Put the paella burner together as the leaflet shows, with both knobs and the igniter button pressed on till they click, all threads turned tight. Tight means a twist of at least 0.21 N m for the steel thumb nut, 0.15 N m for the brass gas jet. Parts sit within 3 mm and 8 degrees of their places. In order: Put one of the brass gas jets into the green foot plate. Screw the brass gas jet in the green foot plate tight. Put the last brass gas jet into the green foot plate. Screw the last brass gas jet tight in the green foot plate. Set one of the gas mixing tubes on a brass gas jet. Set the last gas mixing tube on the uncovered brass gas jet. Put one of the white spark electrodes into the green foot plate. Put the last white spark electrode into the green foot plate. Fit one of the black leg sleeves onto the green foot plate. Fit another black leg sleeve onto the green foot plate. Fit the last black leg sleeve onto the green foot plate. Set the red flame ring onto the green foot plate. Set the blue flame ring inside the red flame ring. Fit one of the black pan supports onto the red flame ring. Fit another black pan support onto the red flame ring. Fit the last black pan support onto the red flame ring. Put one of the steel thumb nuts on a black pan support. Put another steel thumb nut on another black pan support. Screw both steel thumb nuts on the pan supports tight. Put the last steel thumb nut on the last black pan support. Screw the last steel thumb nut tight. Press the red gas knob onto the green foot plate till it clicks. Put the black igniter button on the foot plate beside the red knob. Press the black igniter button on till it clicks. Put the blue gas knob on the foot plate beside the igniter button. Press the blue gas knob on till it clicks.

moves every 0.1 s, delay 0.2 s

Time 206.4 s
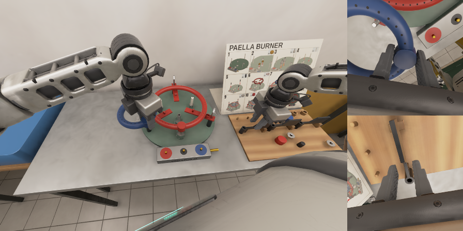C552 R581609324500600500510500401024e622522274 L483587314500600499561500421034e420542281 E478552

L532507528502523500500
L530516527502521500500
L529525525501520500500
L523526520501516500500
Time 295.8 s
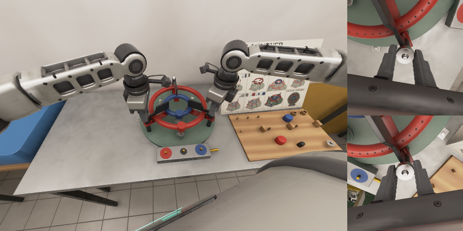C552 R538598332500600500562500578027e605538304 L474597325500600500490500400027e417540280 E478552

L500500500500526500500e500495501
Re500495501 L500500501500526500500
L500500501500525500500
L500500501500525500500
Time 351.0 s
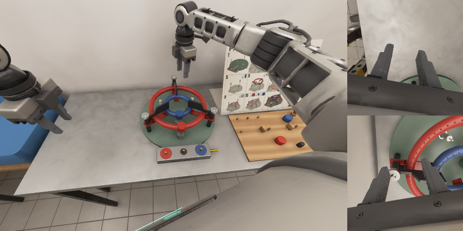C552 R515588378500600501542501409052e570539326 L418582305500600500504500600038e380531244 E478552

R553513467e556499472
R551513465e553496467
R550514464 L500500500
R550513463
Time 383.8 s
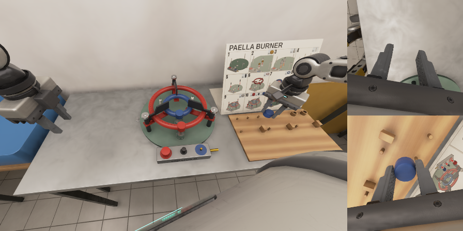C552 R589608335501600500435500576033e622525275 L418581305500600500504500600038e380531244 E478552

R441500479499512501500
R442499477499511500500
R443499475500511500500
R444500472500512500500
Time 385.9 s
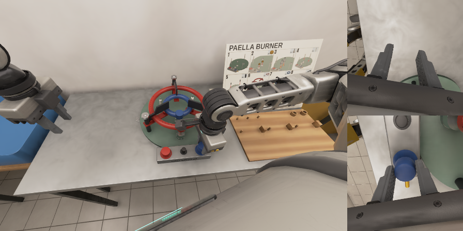C552 R525611301500600499474501597033e597548310 L418581305500600500504500600038e380531244 E478552

R500505500
R500505500
hold
hold
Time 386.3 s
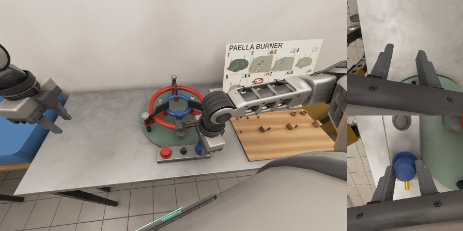C552 R525613301500600499474501597033e597548310 L418581305500600500504500600038e380531244 E478552

hold
R500501500
R500503500
R500504500
R500505500
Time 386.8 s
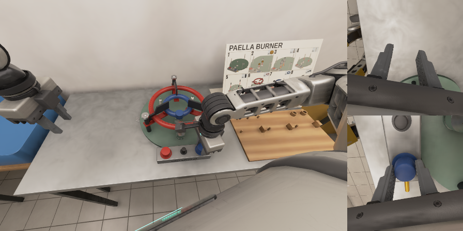C552 R525614301500600499474500597033e596549310 L418581305500600500504500600038e380531244 E478552

R500507500
R500509500
hold
hold
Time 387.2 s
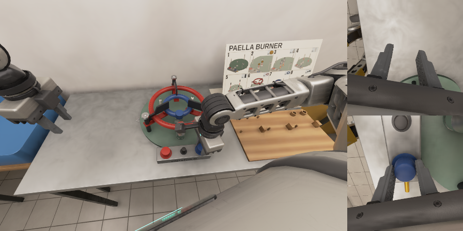C552 R525614301500600500474500597033e596549310 L418582305500600500504500600038e380531245 E478552

hold
R501505500
R501502500499500500510
R500501500
R500501500
hold
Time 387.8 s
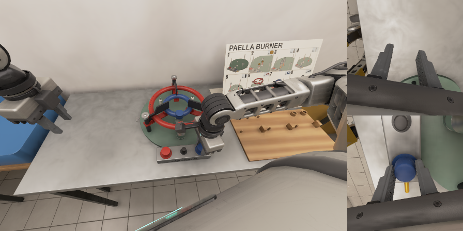C552 R525614301500600499474501597043e596549310 L418582305500600500504500600038e380531244 E478552

R500499500
R500494500
R500488500
R500487500
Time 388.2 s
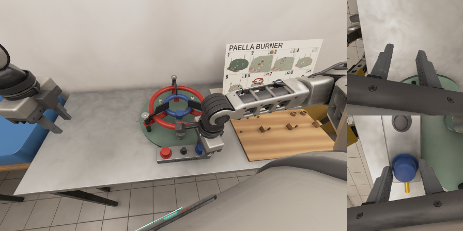C552 R525613301499600499474501597043e596549310 L418581305500600500504500600038e380531244 E478552

R501489500
R501494500
R500498500
hold
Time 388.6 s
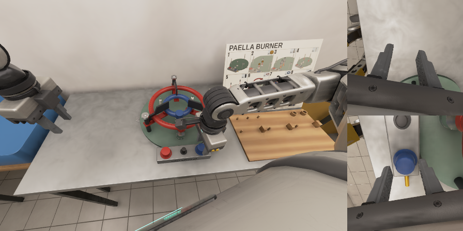C552 R525609301500600499474501597043e597547310 L418581305500600500504500600038e380531244 E478552

R499500500500500500460
R500500500500500500460
R500500500501500500475
hold
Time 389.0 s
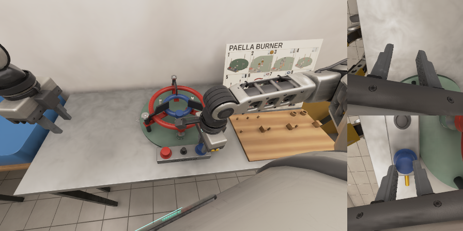C552 R525609301500600499474501597000e597547310 L418581305500600500504500600038e380531244 E478552

R500502500
R500505500
R500508500
R500508500
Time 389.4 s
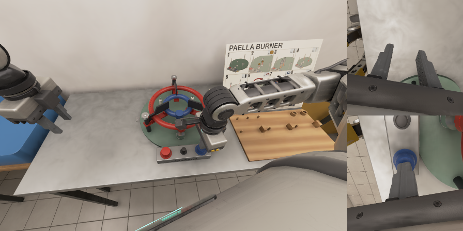C552 R525610301500600500474500597000e597547310 L418581305500600500504500600038e380531244 E478552

R500510500
R500513500499501500500
R500515500
R500517500
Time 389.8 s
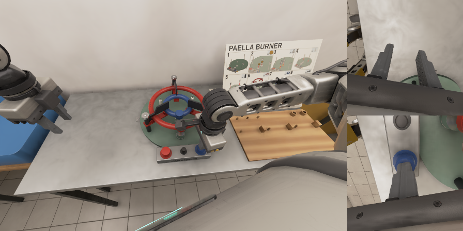C552 R525611301500600500474500597000e597548310 L418582305500600500504500600038e380531245 E478552

R500518500
hold
R500519500
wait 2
R500512500
R500505500
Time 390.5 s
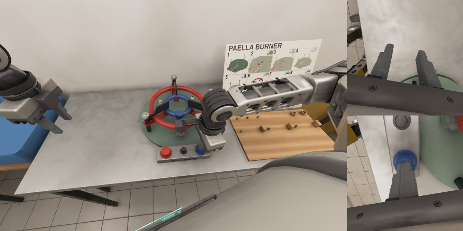C551 R525611302500600501474499597000e597548311 L418582305500600500504500600038e380531245 E478552

R500500500
R500496500500500501540
R500495500500500501540
R500497500500500500540
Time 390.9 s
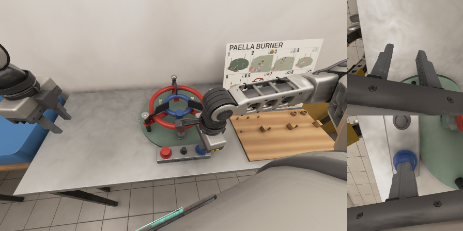C552 R525610301500600500475500597003e597547310 L418581305500600500504500600038e380531244 E478552

hold
R500501500
R500506500
R500510500
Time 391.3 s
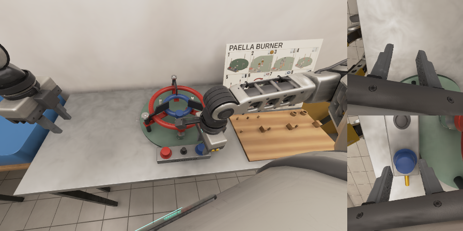C552 R525609301500600500475500597043e597547310 L418581305500600500504500600038e380531244 E478552

R500512500
R500512500
R500507500
hold
